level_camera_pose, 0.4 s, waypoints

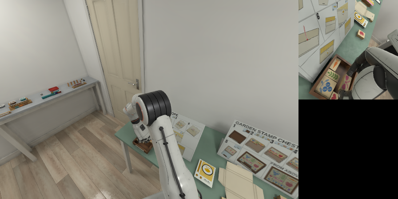R -54 767 544, -18 98 12, 79 22 -58, 29, tips 22 33 177, 21 102 178, 9 64 89, -15 61 79, -31 59 72. Base. Camera 845, 0 57 82, 100 0 0
R487692386482598512579522442029t500500500i500500500m500500500r500500500l500500500 B500500500

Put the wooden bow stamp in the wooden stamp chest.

R487697386482597513579522443014t501509499i501490499l501500501
